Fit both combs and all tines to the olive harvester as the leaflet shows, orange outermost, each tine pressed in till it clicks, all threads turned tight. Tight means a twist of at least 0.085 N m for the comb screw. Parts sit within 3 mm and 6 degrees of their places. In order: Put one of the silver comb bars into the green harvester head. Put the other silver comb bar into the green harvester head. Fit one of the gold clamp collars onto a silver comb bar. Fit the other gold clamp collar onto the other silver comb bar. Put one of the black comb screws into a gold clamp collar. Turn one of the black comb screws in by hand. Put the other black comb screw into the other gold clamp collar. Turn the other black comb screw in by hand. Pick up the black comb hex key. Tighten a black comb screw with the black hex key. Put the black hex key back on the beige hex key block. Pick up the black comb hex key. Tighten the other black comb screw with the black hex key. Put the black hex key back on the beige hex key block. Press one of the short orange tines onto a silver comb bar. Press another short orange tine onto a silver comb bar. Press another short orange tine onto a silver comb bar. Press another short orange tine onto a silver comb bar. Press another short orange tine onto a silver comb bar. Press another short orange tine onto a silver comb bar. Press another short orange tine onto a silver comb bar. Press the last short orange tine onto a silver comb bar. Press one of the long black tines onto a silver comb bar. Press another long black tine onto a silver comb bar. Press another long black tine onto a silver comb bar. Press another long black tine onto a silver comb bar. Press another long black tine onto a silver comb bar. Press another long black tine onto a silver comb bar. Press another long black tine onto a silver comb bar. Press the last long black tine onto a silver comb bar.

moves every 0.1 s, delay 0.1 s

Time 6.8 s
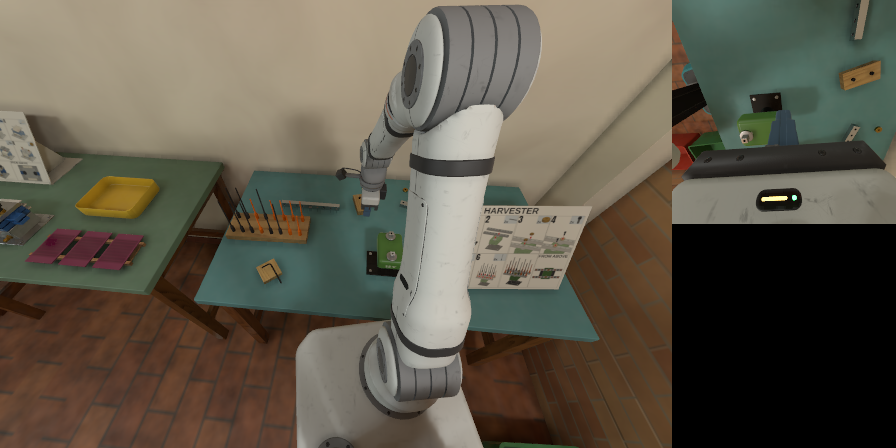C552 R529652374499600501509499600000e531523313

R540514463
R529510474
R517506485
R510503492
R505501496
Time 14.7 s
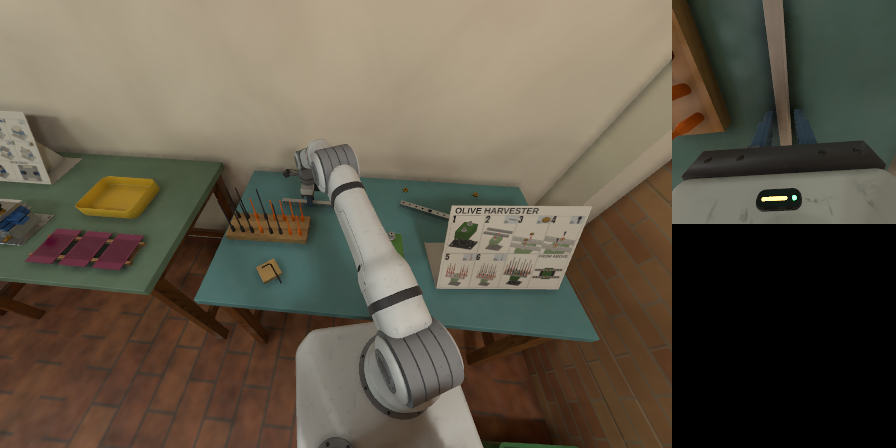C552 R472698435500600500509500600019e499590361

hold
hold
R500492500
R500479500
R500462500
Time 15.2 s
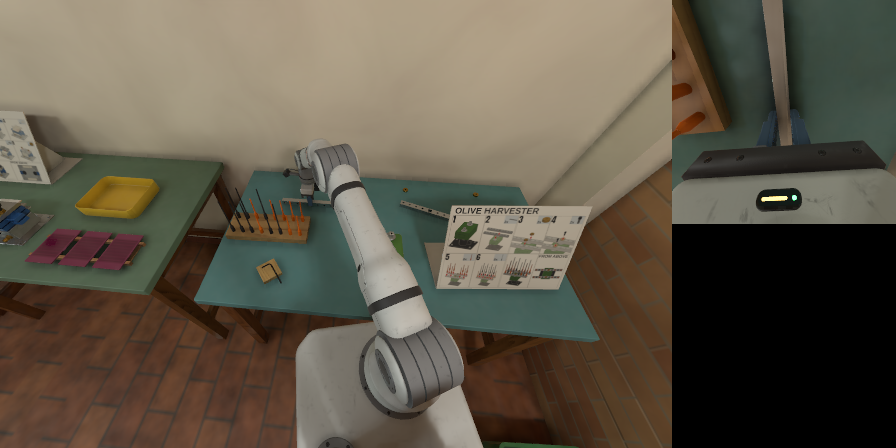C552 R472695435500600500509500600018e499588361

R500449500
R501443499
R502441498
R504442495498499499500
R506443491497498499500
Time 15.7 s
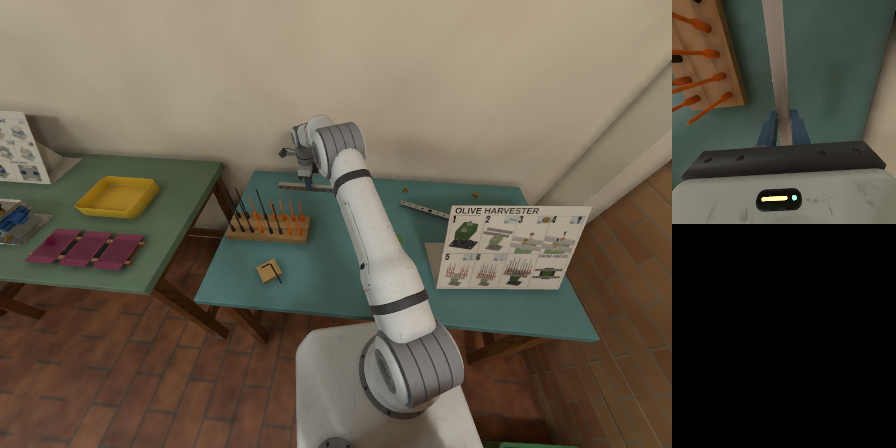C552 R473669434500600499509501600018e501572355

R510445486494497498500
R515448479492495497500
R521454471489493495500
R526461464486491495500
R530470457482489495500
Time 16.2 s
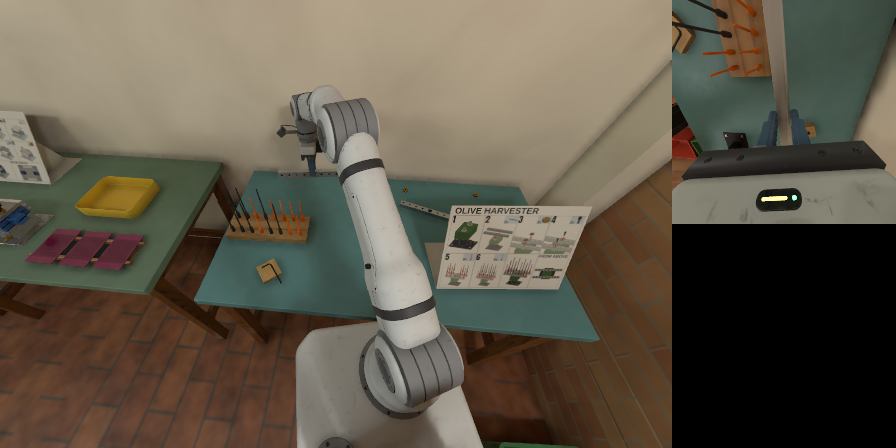C552 R481645423507599485499515599018e506557348

R534480453480488495500
R535490450478488495500
R536498449477488496500
R534509450477488497500
R531520455479489498500
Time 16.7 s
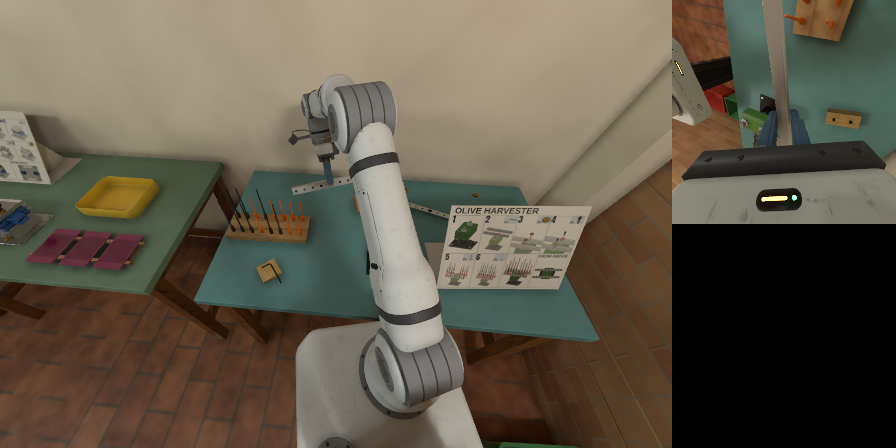C552 R498640399519587454482549585018e510551345

R526532462481491499500
R521543470484493500500
R515550478488495500500
R510553485492497500500
R506555491
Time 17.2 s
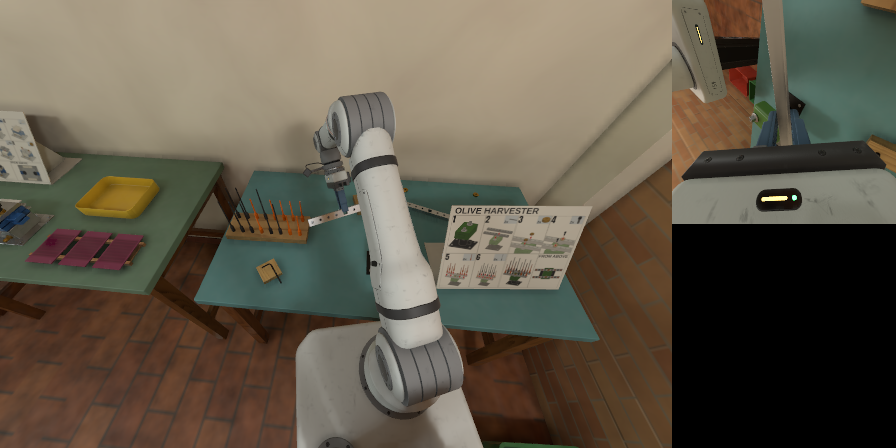C552 R507661385526573437473568568018e511560352

R503556496498499500500
R501556498
R500556499
R500548500
R500535500
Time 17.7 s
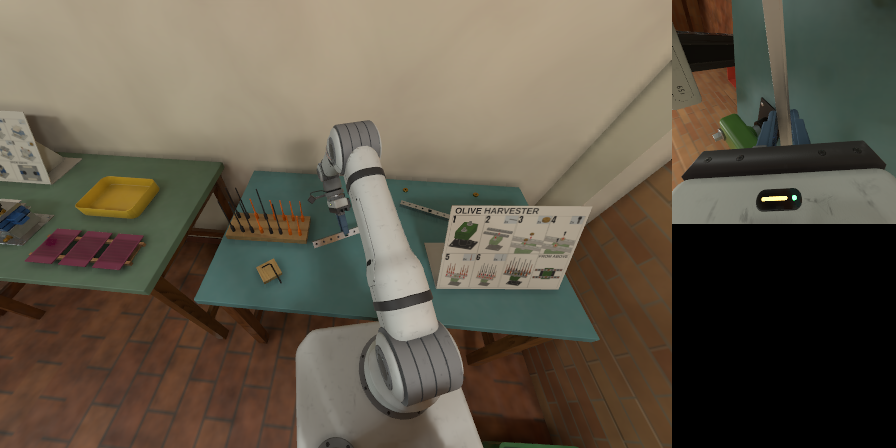C552 R508689384526572436473570566018e509579361

R500521500
R500511500
R500505500
hold
hold
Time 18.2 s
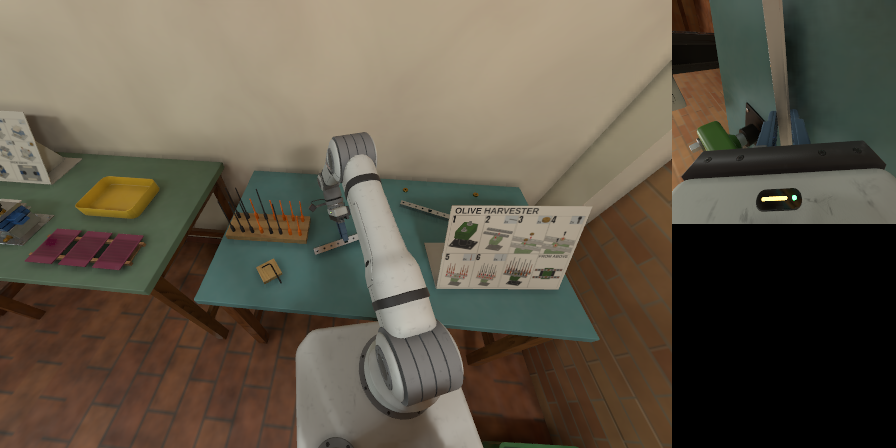C552 R508696384526572436473569567018e508583362

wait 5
R500501500
R500504499
R500505499
R500504499
R499502500
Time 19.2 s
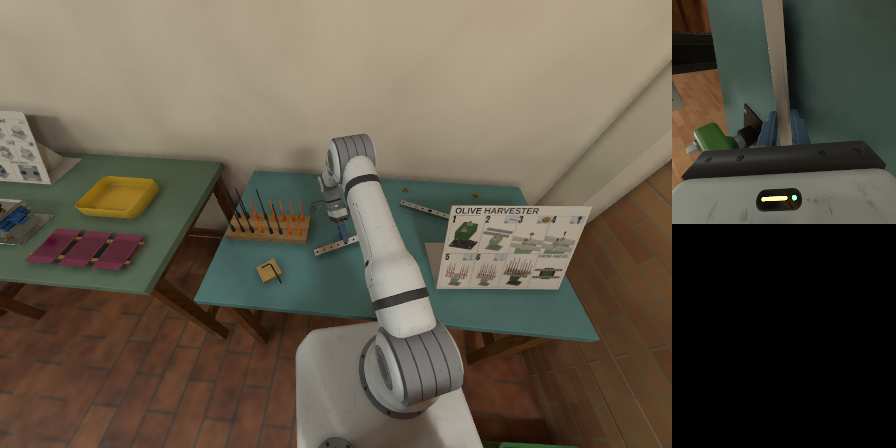C552 R508697384526572436473569567018e508585363

hold
hold
R500501500500501500510
R501500499500501500507
R501499499
R500497500
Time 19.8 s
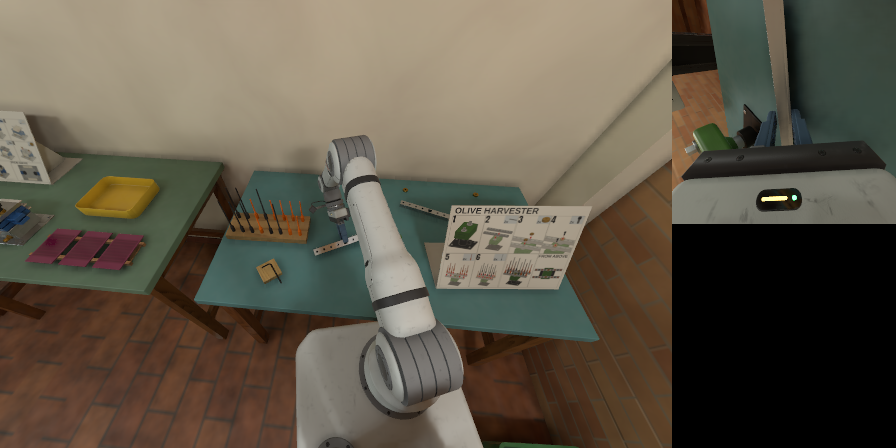C552 R508697384526572435473570566027e508585363

R499495503
R498493505
R497489508
R496486509
R496483509
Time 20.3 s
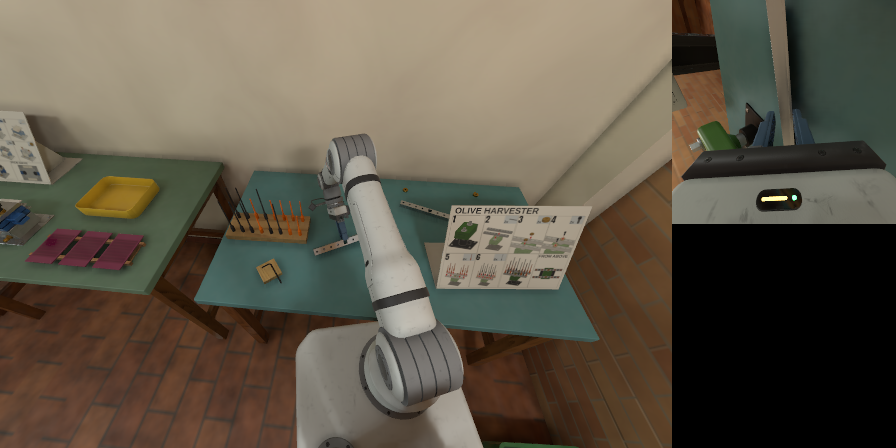C552 R507694386526572435473570567025e508584362

R497483507
R499488504
hold
R500499500
hold
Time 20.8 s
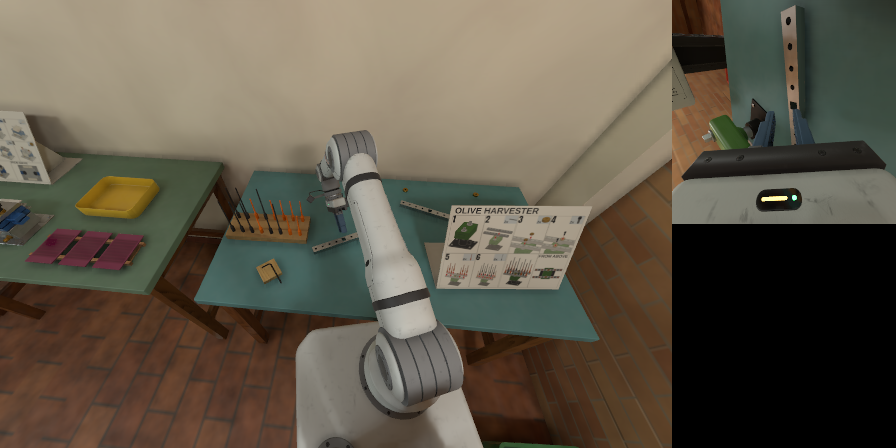C552 R506688388526572435473570567025e508582362

hold
R501500495507499504519
R501499490515499508500
R501496488525499512500
R500495490531500515500
R500495496534500515500
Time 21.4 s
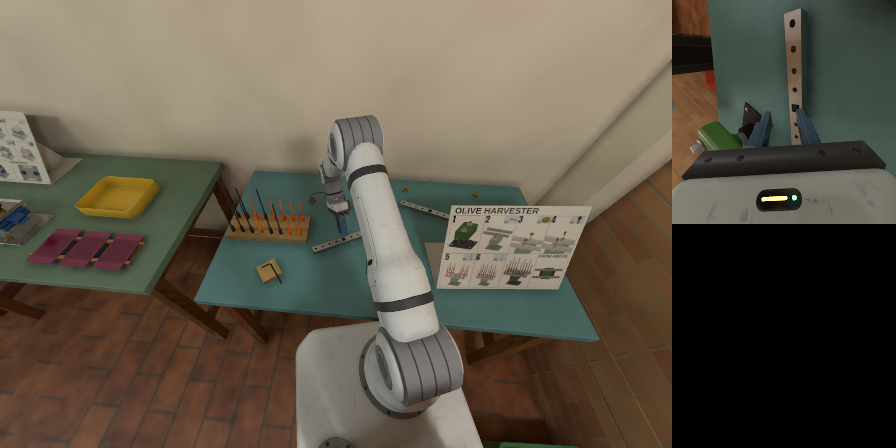C552 R506688385517588455465548580043e512561353

R501494502533501513500
R500495505526501509500
R500496505518501505500
R500498503510500503500
R501499502505500502500
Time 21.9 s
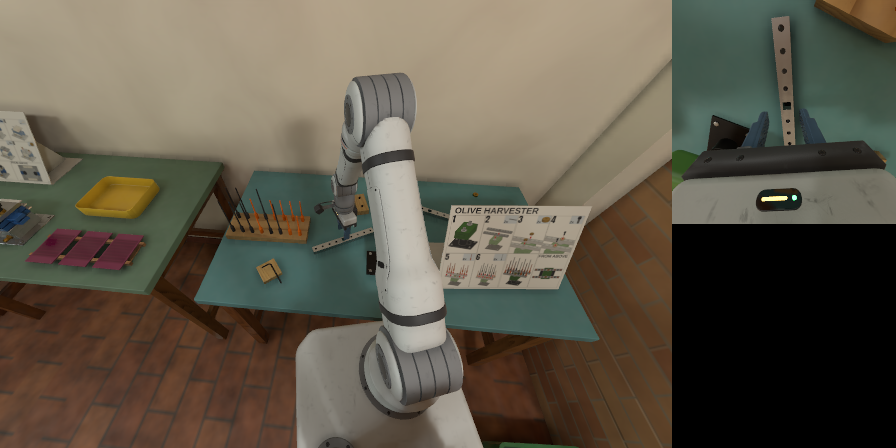C552 R507686386501600497462503593044e516546342

R501500501
hold
hold
hold
hold
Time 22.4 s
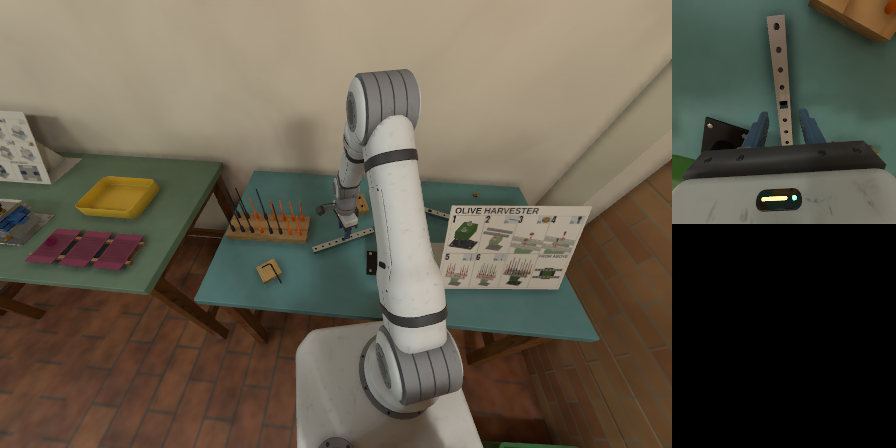C552 R507686386500600500462500593044e517546342

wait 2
R500515499
R501529499
R501537500
R501531501
R500519499
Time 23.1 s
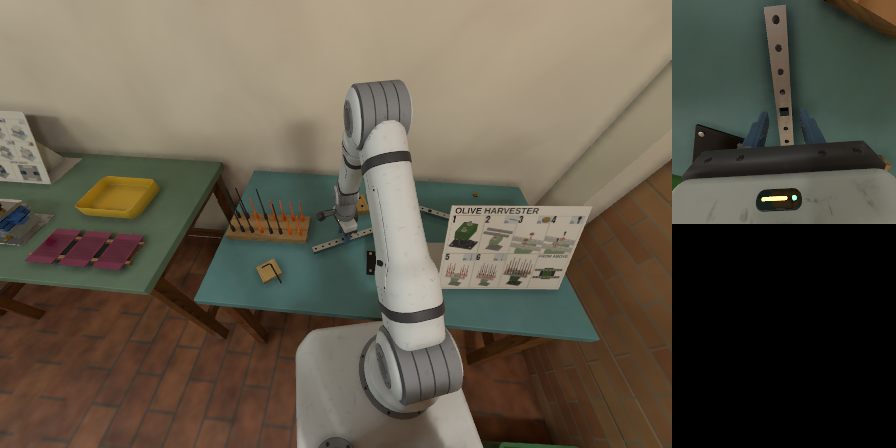C552 R507697386500600499462500593044e515555349

hold
hold
hold
hold
R500500500500501500460
R500500500500501500460
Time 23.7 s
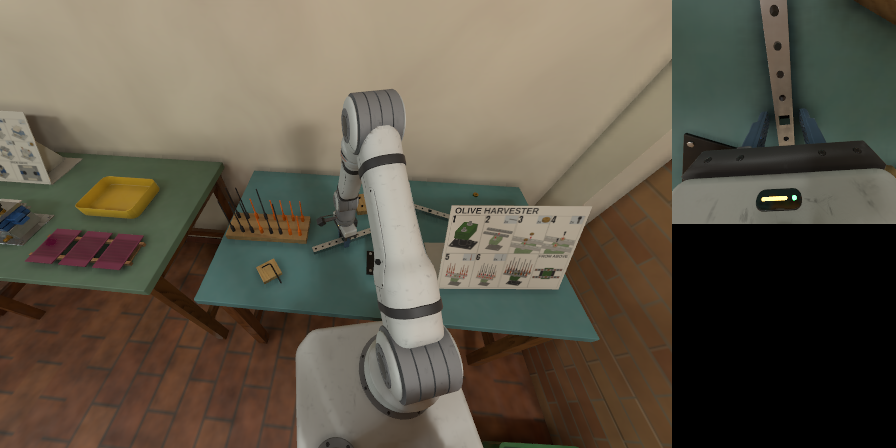C552 R507700386500600500462500593044e515556350

R500500500500500500460
R500500500500500500460
hold
hold
R500497500
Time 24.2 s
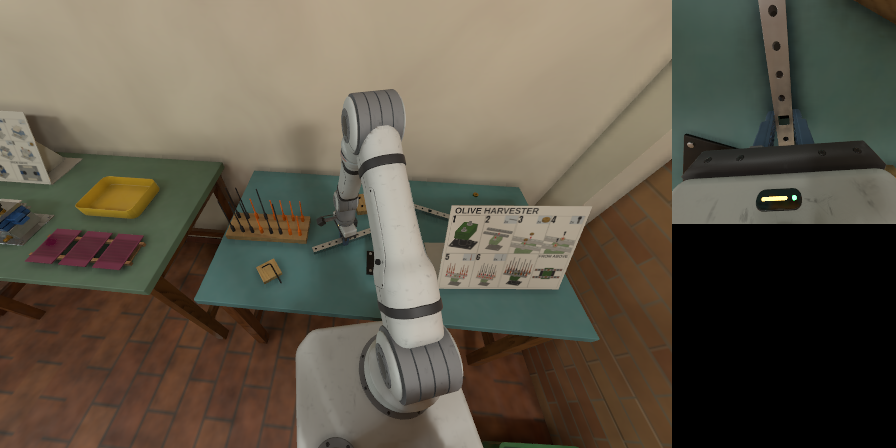C552 R507700386500600500463500593024e515556350

R500487500
R500472500
R502455498
R504442497501501499500
R508437495500503499500
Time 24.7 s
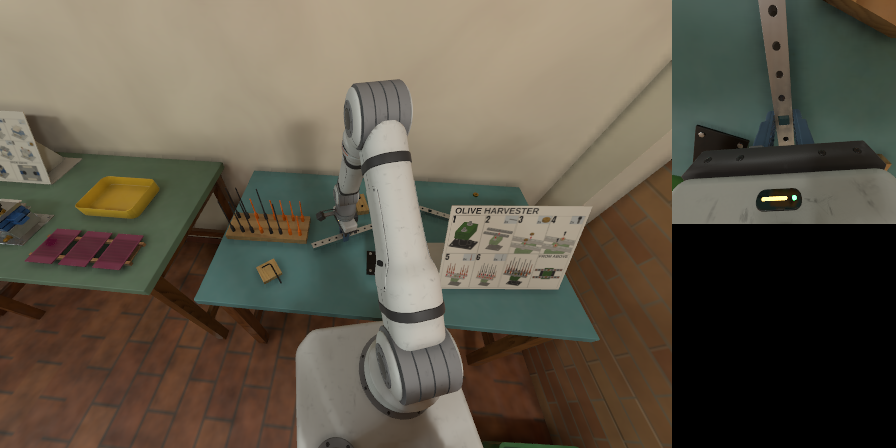C552 R508688385500600500463500593024e517545341

R513437491500505500500
R523444484500509500500
R532453477500512500500
R542470470499516500500
R549485466499519500500
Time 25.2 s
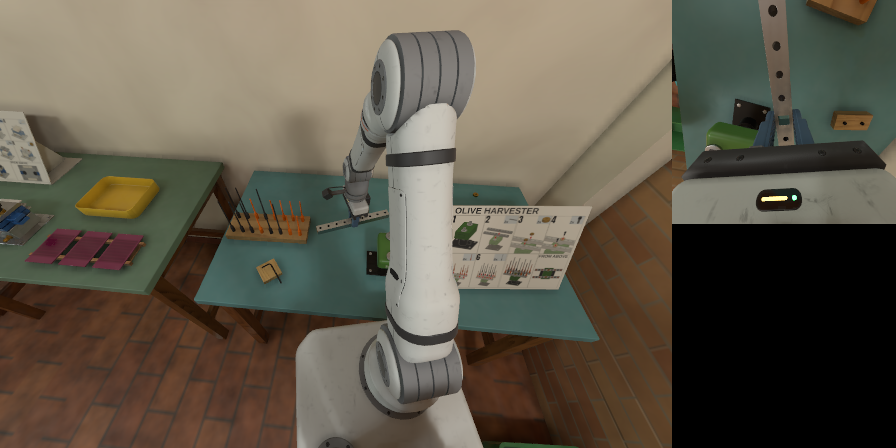C552 R518661378500600501476499597024e527527320

R551497464500520500500
R548501465500519500500
R537503473500514500500
R525502483499510499500
R513501491499505499500
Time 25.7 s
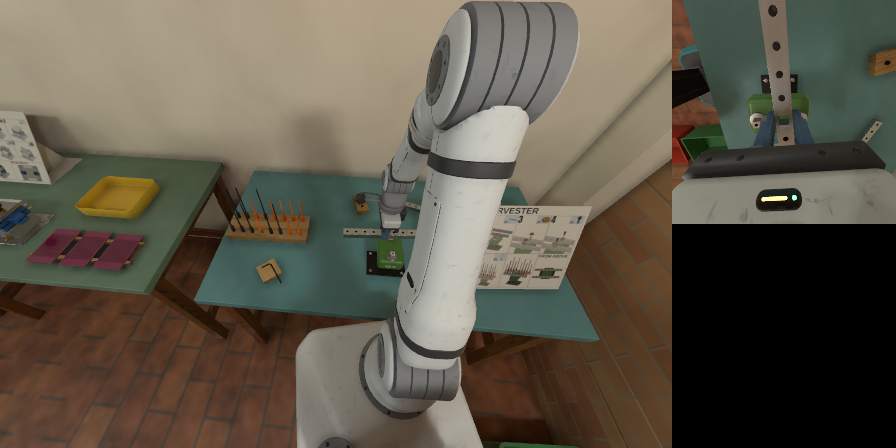C552 R540659363499600501506499600024e536523312

R507500495500503499500
hold
hold
hold
hold
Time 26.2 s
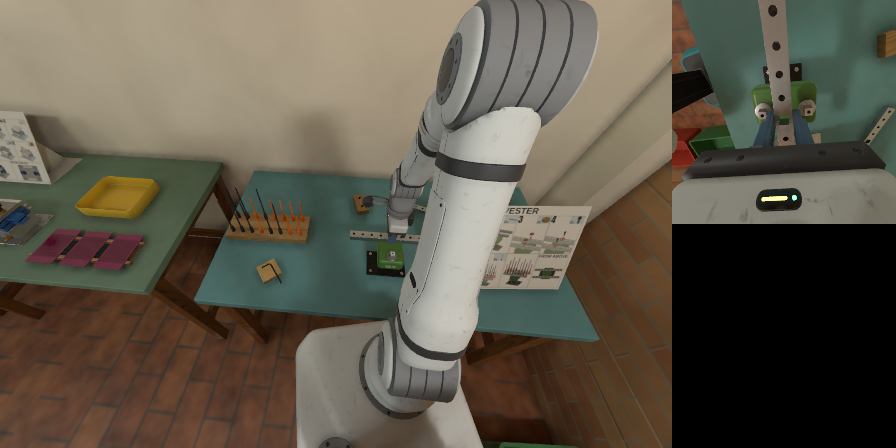C552 R542660361500600500510500600024e537522311

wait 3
R502501487497500498500
R503504476494499496500
R503508474494499495500
R502511482496500496500
R501511491
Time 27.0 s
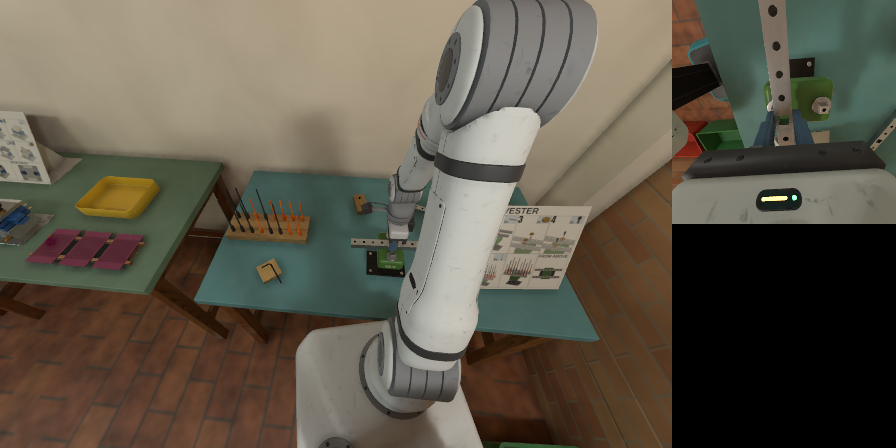C552 R543662353506600494509505599024e536523312

R500508496499500500500
R501503498
R502501498
R502500497
R502501497
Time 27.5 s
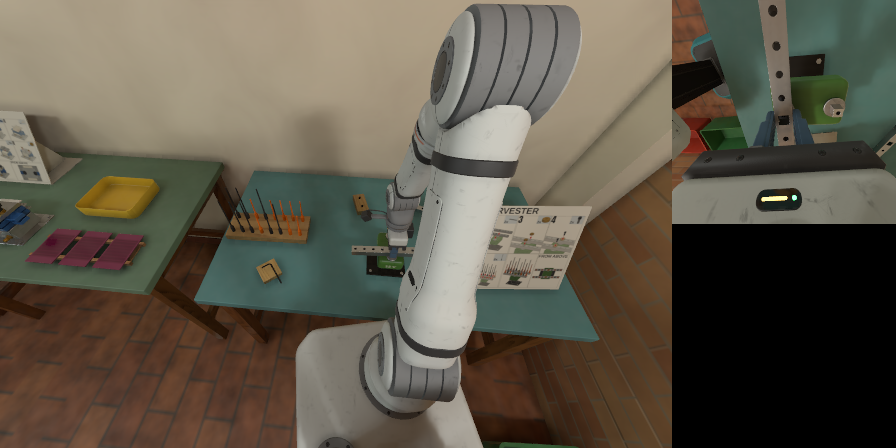C552 R544665351506600493509507599024e537523314

R502501497504500503500
R501501498507500506500
R501501498506500505500
R500501499
R499501500
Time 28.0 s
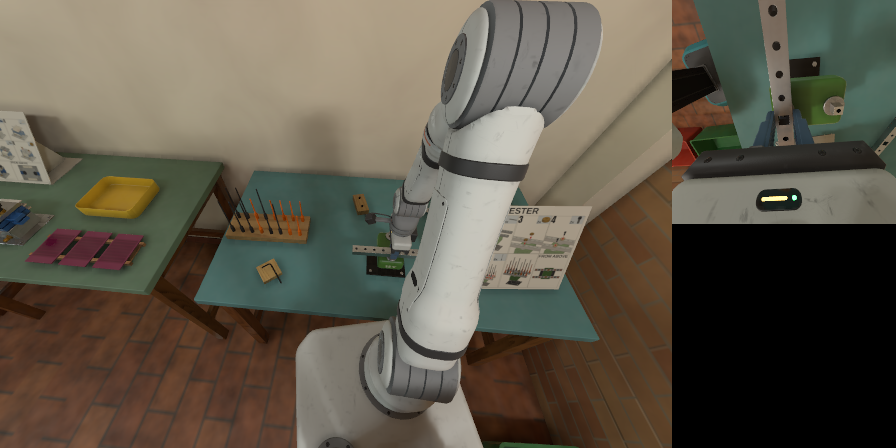C552 R544666351500600501509499600024e539523312

hold
hold
hold
R500505500
R500509499
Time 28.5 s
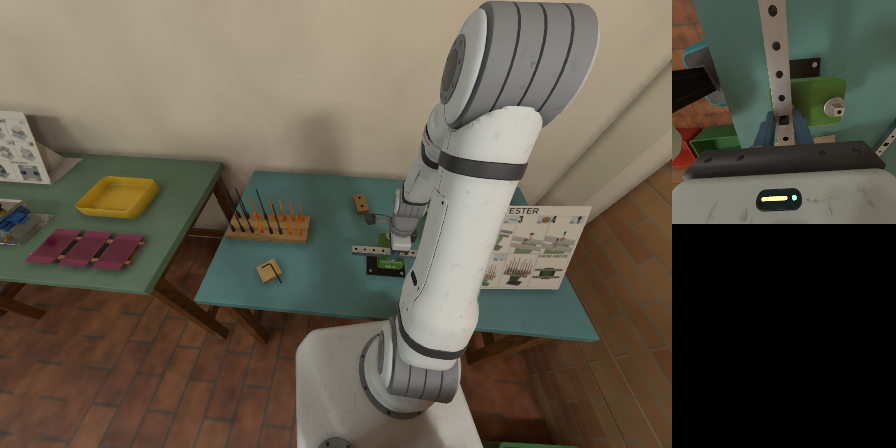C552 R544667351500600500509500600024e539523313

R500508499
hold
hold
R500501499500500500520
hold
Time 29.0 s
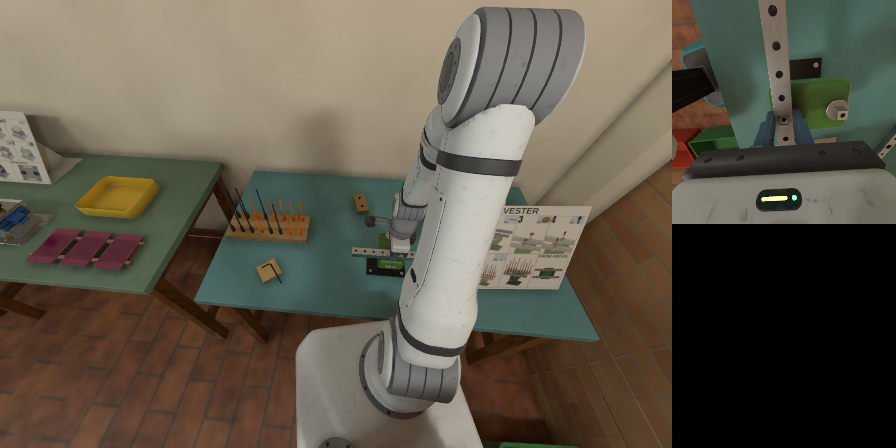C552 R544669351500600500509500600026e539524315

R500501500
hold
hold
hold
R500497500
R500485500
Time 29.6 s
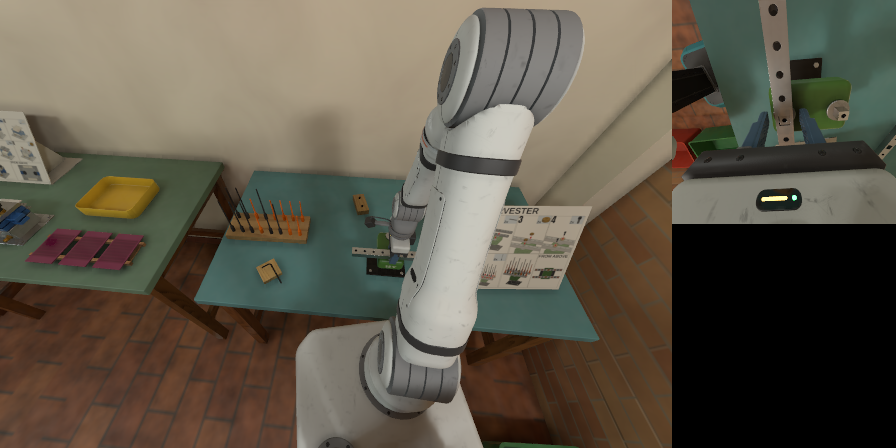C552 R544669351500600500509500600044e539524315

R503472503
R514467517500502500500
R526473533500505500500
R536490547500506500500
R540505552499507500500
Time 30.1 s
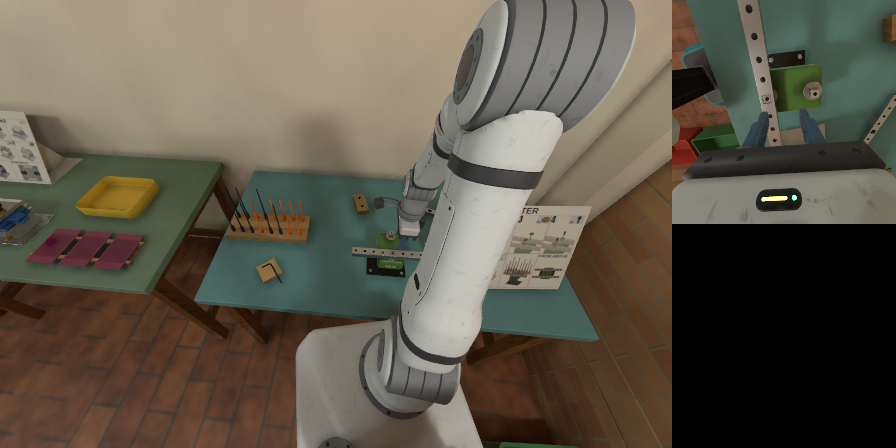C552 R553657362500600501514499599044e541522310

R542513554499507500500
R543513555500507500500
R543513555501507500500
R543513555501507499500
R543514555501507499500
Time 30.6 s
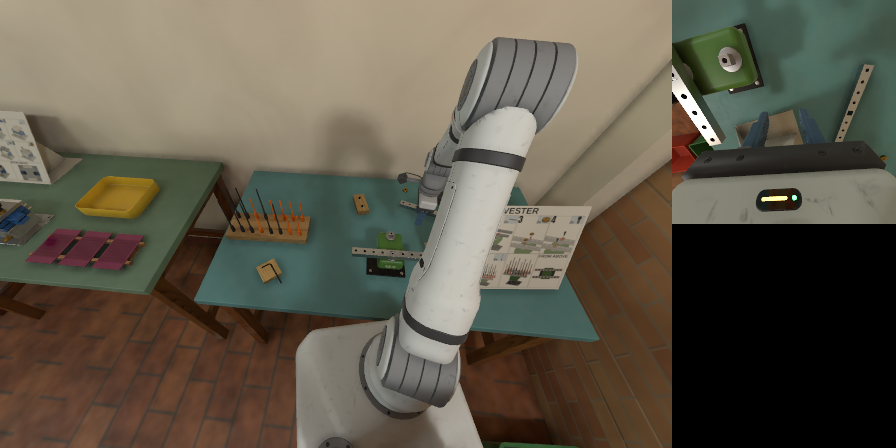C552 R574663389499600500526501597044e554536330

R542514555501507499500
R542516554501507500500
R540520553500507500500
R535531546500506500500
R528540538501505499500
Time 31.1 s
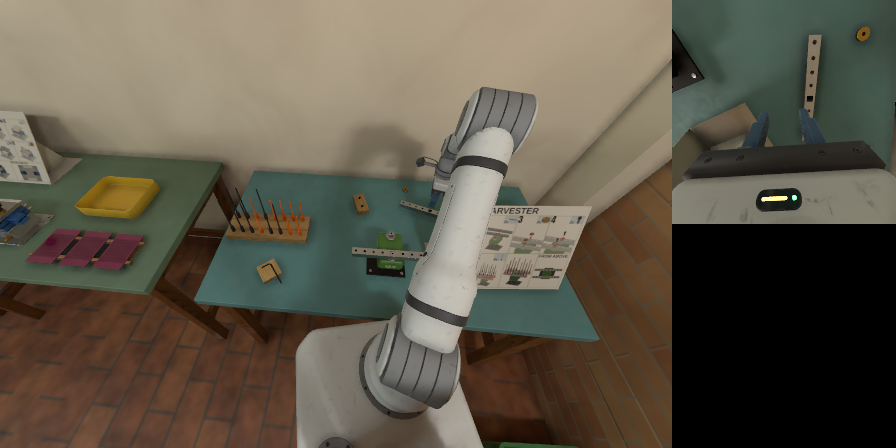C552 R594673415499600499537501593044e565559347

R517539523
R508530511
R502518503
R501510501
hold
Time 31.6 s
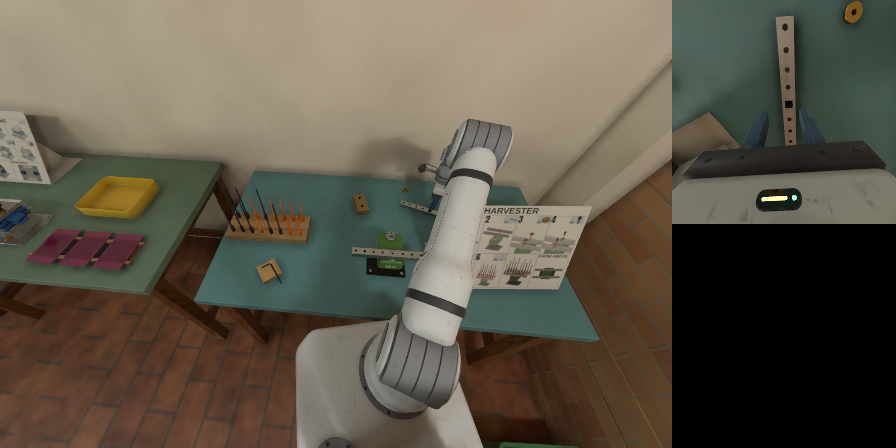C552 R599686422500600500539500592044e569572353

hold
hold
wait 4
R502515502500502500500
R503529505500503500500
R503537504
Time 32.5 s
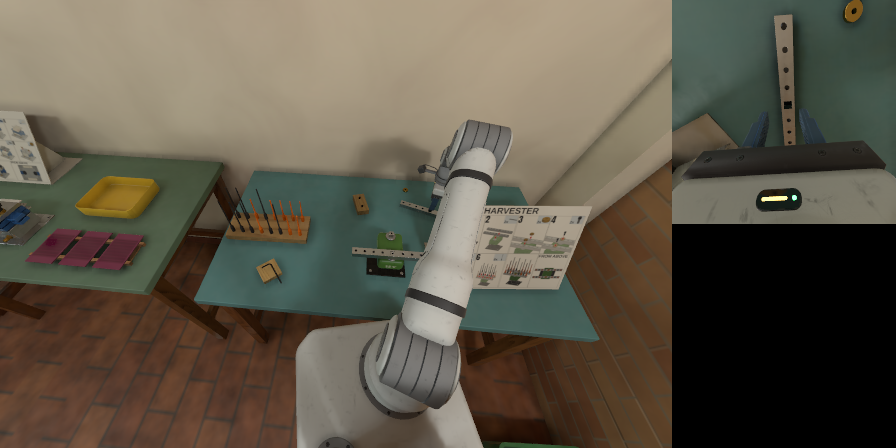C552 R599690422500600500540500592044e570576356

R502531503
R500518500
R500507500
R500500500
hold
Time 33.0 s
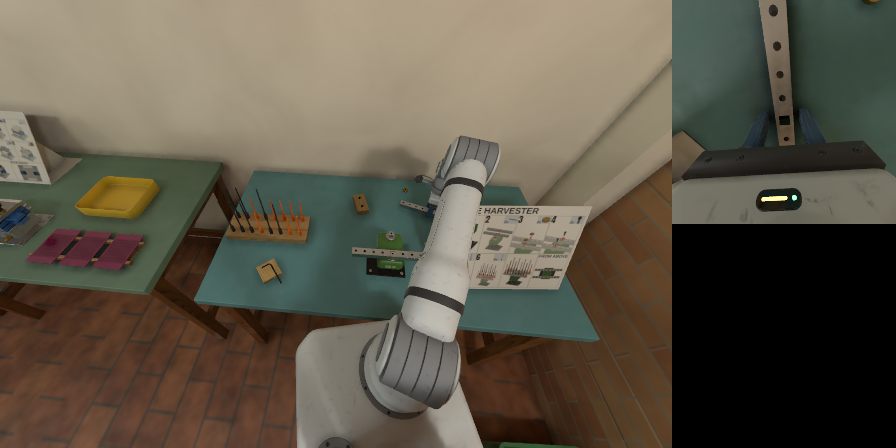C552 R600700423500600500541500591044e571583357

hold
R500499500500500500460
R500499500500500500460
R500500500500500500460
R500500500500500500464
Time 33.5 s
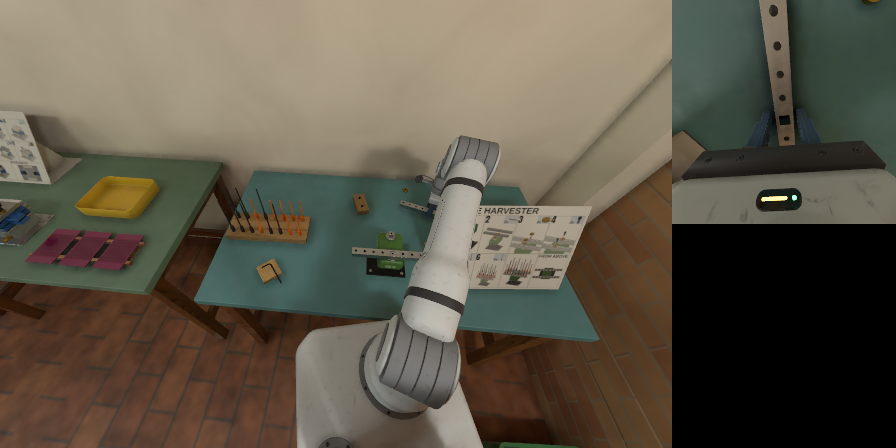C552 R600700423500600500541500591027e571583357

hold
hold
R500492500
R500480500
R500461500
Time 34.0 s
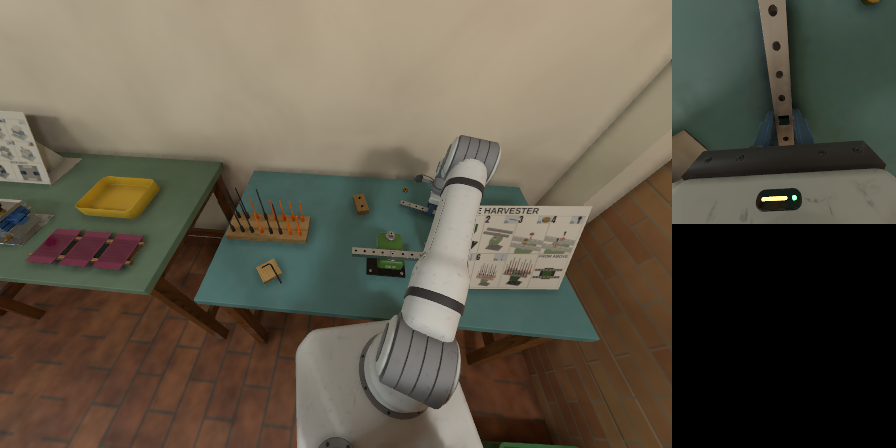C552 R600697423500600500541500591024e570581356

R500445499
R500435500
R500432499
R497432497
R494433493500499500500
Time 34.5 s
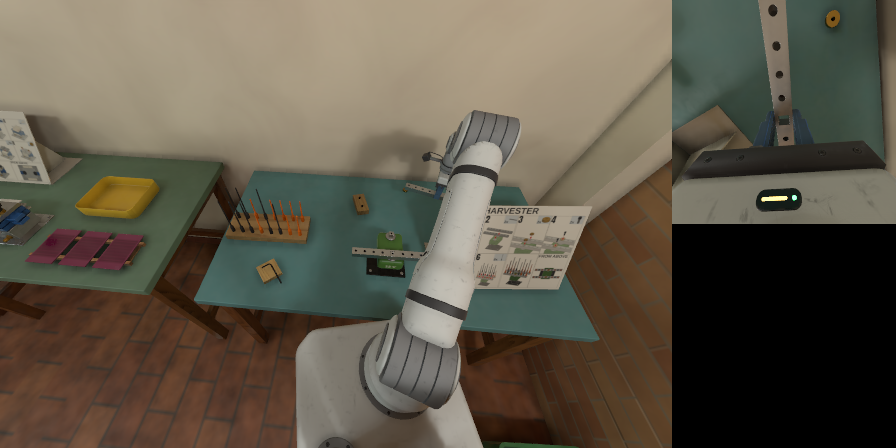C552 R599667423500600500541500591024e567562349

R488436487500498500500
R482440480499497500500
R475445473499496500500
R469452466499495501500
R464460461500494501500
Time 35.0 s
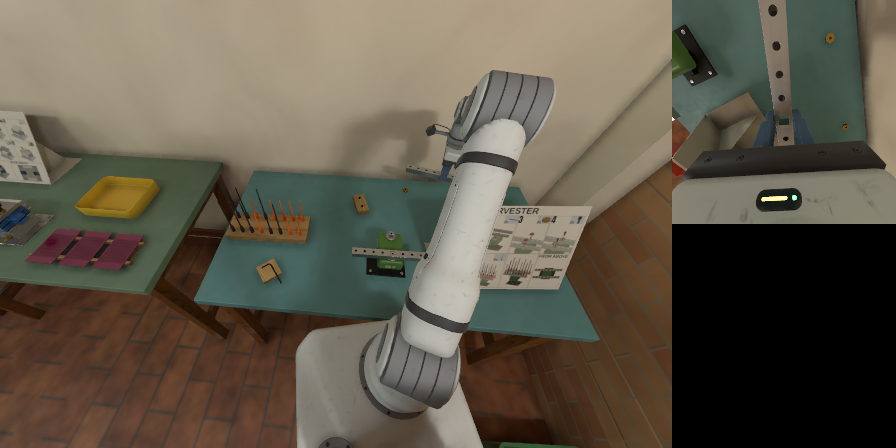C552 R589639412500600500536500593024e558541334

R460469457500493500500
R457476454500493500500
R455483452499493500500
R455489451499493501500
R455495451499492501500
